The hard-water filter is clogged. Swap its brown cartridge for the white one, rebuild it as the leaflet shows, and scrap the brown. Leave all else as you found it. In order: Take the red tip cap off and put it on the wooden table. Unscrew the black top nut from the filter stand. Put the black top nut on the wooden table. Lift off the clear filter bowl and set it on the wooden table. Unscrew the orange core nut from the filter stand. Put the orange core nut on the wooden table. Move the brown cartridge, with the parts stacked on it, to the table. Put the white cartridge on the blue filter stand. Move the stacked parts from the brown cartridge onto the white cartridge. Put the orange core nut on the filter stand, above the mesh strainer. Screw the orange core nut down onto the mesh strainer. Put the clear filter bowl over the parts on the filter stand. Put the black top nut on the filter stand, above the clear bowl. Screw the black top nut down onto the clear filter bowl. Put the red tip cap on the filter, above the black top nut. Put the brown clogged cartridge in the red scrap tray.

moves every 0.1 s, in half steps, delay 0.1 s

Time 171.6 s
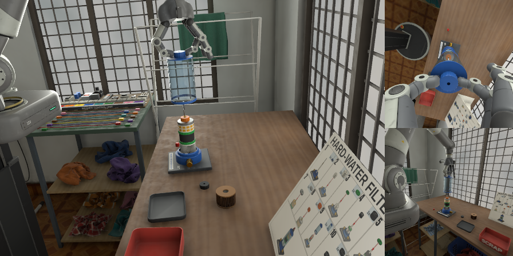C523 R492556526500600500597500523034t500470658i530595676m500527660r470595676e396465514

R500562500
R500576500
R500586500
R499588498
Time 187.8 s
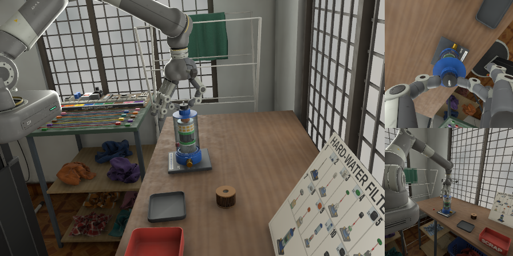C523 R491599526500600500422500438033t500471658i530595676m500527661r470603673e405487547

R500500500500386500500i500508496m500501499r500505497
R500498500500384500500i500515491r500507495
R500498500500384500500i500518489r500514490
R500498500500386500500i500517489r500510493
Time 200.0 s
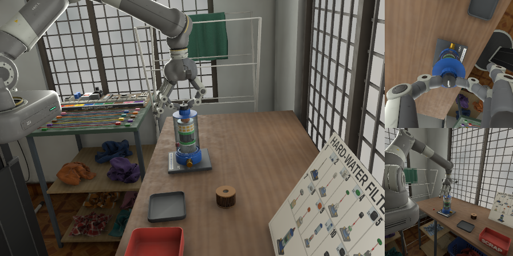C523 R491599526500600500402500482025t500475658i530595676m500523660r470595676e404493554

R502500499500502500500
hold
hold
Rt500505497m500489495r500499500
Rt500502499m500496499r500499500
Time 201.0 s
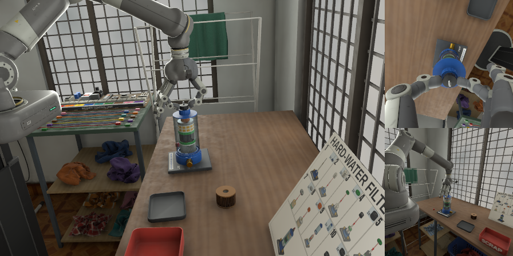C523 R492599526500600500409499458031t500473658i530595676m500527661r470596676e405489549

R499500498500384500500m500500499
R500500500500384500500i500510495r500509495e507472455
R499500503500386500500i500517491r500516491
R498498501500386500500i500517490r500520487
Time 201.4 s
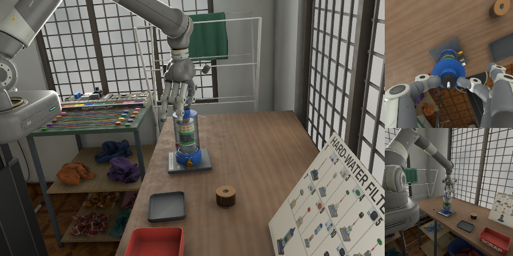C523 R492599526500600500477500403033t500471658i530601674m500527660r470600674e406482538

R499498498500386500500i500515490r500516489
R499500498501386502500i500512491r500513490
R500500500501386502500i500510492r500508493
R500498500500388500500r500505496
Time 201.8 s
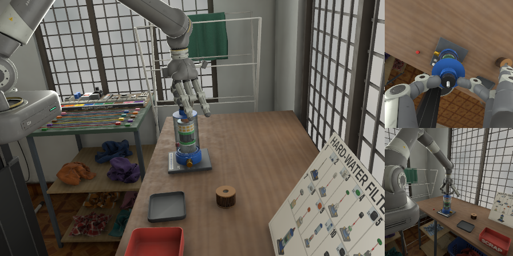C523 R492599526500600500562500421033t500471658i530620661m500527660r470621660e408477528

R499498498500390500500i500503497
R500500500500392500500e508490469
R502500499500392500500i500502498
R500500500501392502500
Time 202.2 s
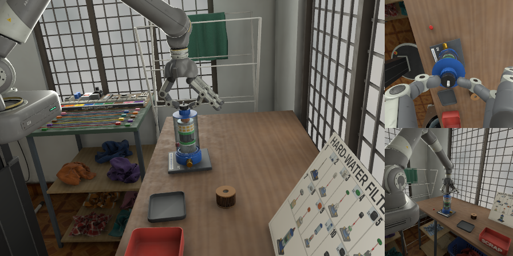C523 R492599526500600499600500496033t500471658i530621660m500527660r470625657e410475520

R499500498501392502500
R499500498500392500500
R500500500500392500500
R500500500500392500500e506500472
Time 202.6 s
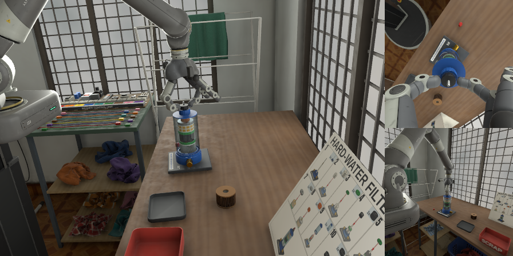C523 R492599526500600500569500572033t500471658i530623659m500527660r470624657e412474512

R502500499500392500500i500503497
R500500500500392500500
R500498500500394500500
R499500498500396500500
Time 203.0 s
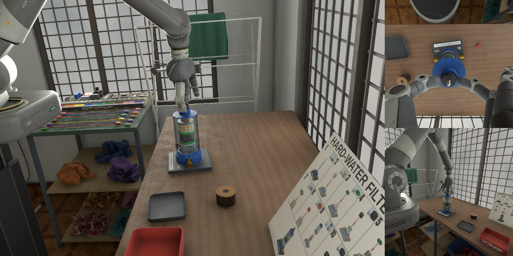C523 R492599526500600500491500600033t500471658i530622659m500527660r470624657e413474505

R500500500501398502500
R500500500501408502500e507502481
R500500500500446500500r500500499
hold
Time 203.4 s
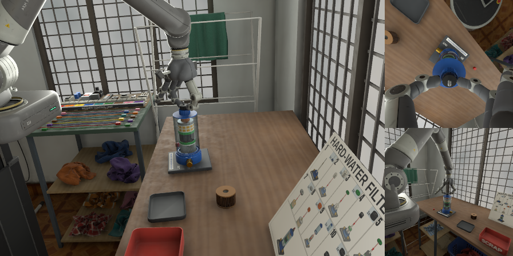C523 R492599526500600500427500569034t500471658i530622659m500528660r470624657e415474501

R500500500500500500500r500502498
hold
Rt500505500i500502498m500495500r500504496
hold
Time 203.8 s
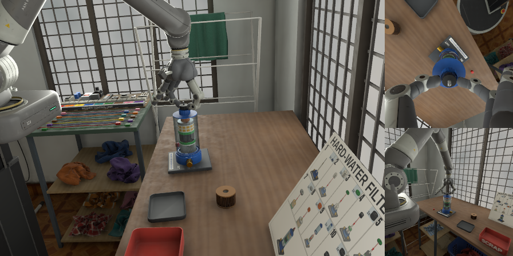C523 R492599526500600500426500567033t500471658i530622659m500527660r470622659e415474501

Rm500500501
Rt500499499m500499499
R501500497500510500500t500501498i500501499m500493497r500502498
R499500498500550500500t500505497i500498502m500488495r500499501
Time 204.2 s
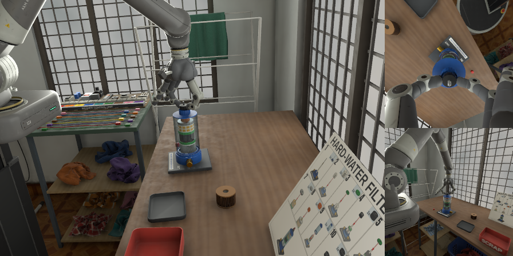C523 R492599526500600500427500568029t500474658i530621660m500526660r470620661e415474501

R500500500500588500500t500507497i500494505m500485494r500495504
R502500499500602500500i500492506m500487494r500493505
R502498499500604500500t500508497i500492506m500487494r500493505
R500498500500606500500i500494504r500493505
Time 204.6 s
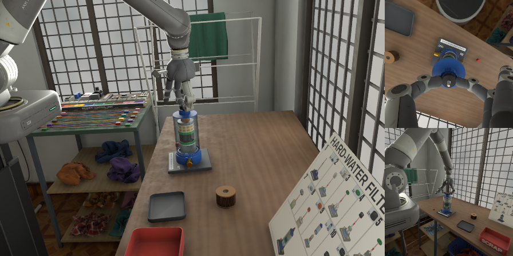C523 R492599526500600500483500599026t500474657i530614666m500523660r470613667e413474506

R500498500500608500500i500494504r500492505
R500498500500610500500i500494504
R500500500500610500500i500494504
R500500500500608500500i500496502m500487494r500496502e491504539
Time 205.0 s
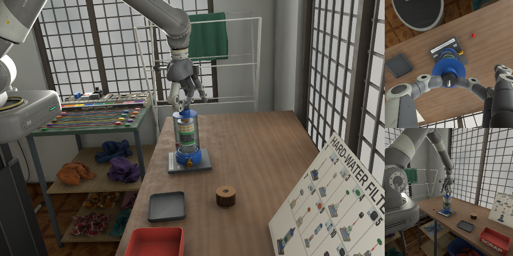C523 R492599526500600500563500577026t500475657i530607671m500523660r470605672e412474512

R501498502500608500500i500498501r500496502
R501498502500608500500i500499500r500496502
R503498501500608500500i500497501r500496502
R503498501500610500500
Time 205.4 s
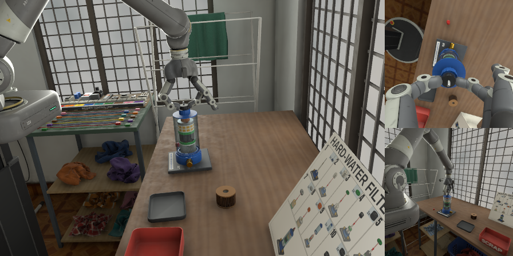C523 R492599526500600500600500504026t500474658i530603673m500523660r470600674e410475521

R501498502500610500500i500495502r500497501
R503500501500610500500i500495502r500497501
R503500501500612500500i500495502r500497501e491516546
R503498501500612500500
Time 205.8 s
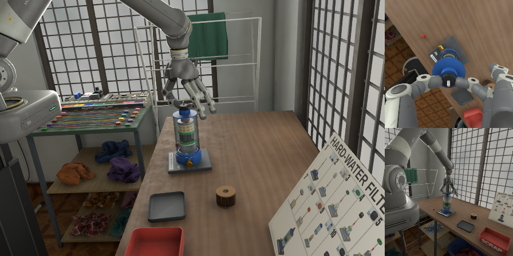C523 R491599526500600500568500426026t500474658i530597675m500523660r470596676e408477529

R503498501498614501500
R503498501498614501500
R503500501500614500500
R503500501500614500500
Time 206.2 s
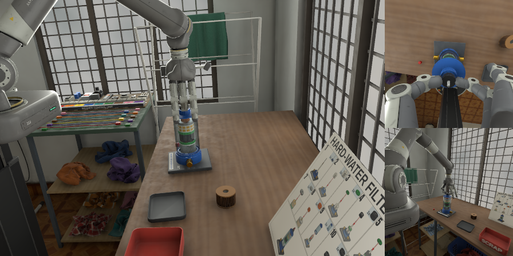C523 R491599526500600500485500401025t500474658i530595676m500523660r470595676e406482539

R504498500500614500500e492536555
R504500500498616501500
R503500498498616501500
R503498498500600500500
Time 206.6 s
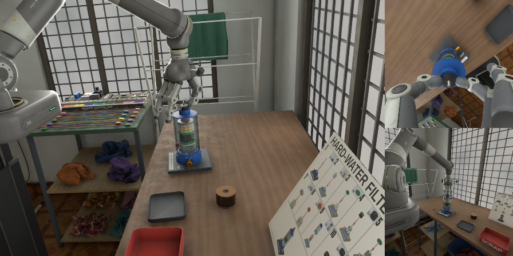C523 R491599526500600500413500450025t500475658i530595676m500524660r470595676e405491551

R502498499500554500500
R502500499500514500500
hold
hold
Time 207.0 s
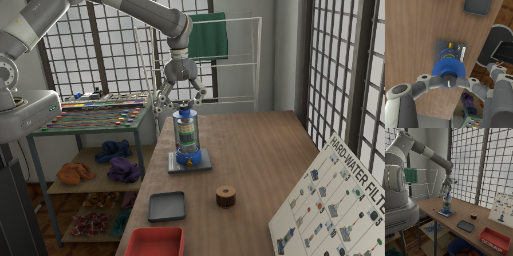C523 R492599526500600500401500484025t500475658i530595676m500524660r470595676e404493554

Rt500504498m500491496
Rt500501499m500497499
Rt500499500m500501500
R501500497500492500500t500497500m500502500
R501500497500450500500t500497500m500502500
R499500498498406501500t500497500
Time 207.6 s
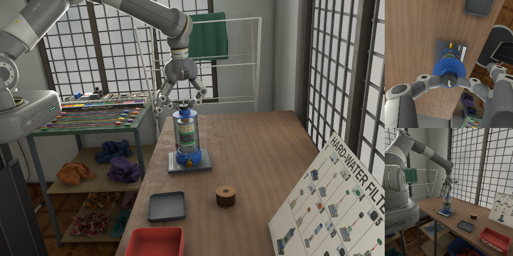C523 R492599526501600500403501476030t500474658i530595676m500527661r470595676e405491552

R499500498498388501500
R500500500501384502500i500507497r500507497
R500500500501384502500i500514493r500514492
R499500498500386500500t500499500i500519489r500518489
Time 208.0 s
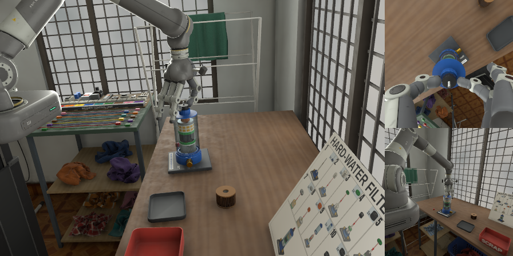C523 R492599526500600500456500410033t500472657i530599674m500528661r470599674e407483540

R497498499500386500500i500516489r500516490
R498498501502386499500i500514489r500515490
R500500500502386499500i500509493
R501500497500386500500i500506495r500505495e508486464
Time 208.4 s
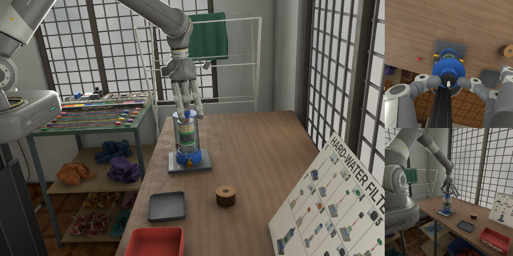C523 R492599526500600500543500410033t500471657i530619661m500528661r470620661e408478530

R500498500500388500500i500503497r500503497
R500500500500392500500
R501500497500392500500i500502499
R499500498500392500500i500501500
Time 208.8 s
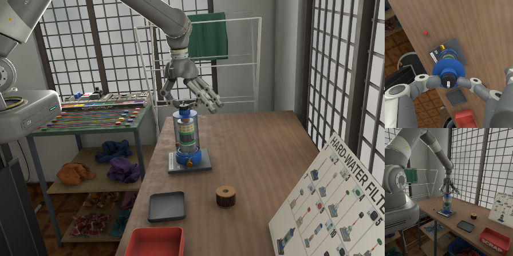C523 R492599526501600500597499474034t500471657i530623657m500528661r470624658e410475521

R500498500500392500500
R500498500500392500500
R500500500498392501500
R500500500498392501500r500501499
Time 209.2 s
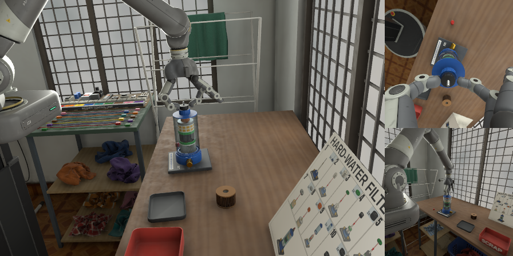C523 R492599526501600500583499556034t500471657i530624657m500528661r470624657e411474513

R500500500501392502500i500500499e507500474
R499500498501392502500
R499500498500392500500i500501499
R500500500500394500500
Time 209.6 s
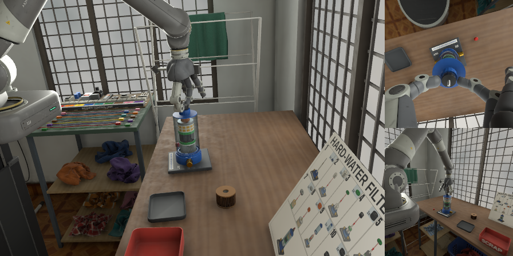C523 R492599526500600500512500599034t500471657i530624657m500528661r470625657e413474507

R500500500500396500500
R502500499500396500500
R500500500500406500500
R500500500500446500500
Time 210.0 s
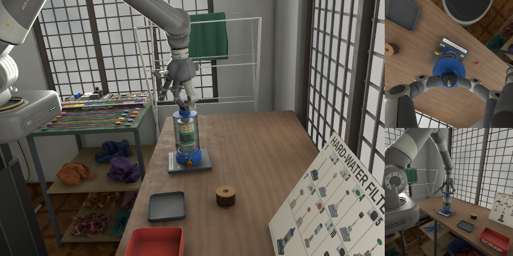C523 R492599526500600500436500577034t500471657i530625657m500528661r470625657e415474500

hold
hold
hold
Rt500505500m500494499
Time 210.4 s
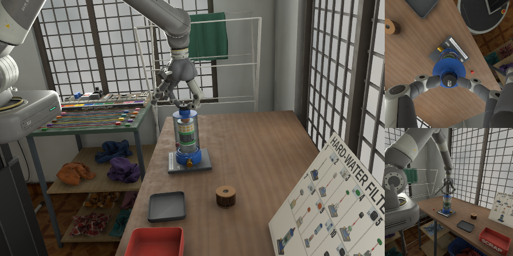C523 R492599526500600500426500567034t500471657i530625657m500528661r470625657e415474500

hold
Rm500499500
R502500499500508500500t500499500m500498499
R500500500500546500500t500502498i500495504m500492496r500496504
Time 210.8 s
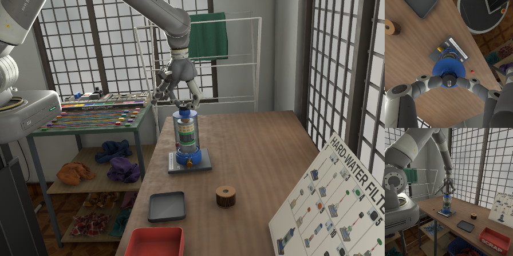C523 R492599526500600500427500568029t500474658i530625657m500526661r470625657e415474500

R500500500500586500500t500505497i500493506m500486494r500493506
R500500500500602500500t500507497i500492506m500486494r500493506e490496533
R502498499500606500500t500507497i500492506m500487495r500492506
R501498497500606500500i500492506r500492506
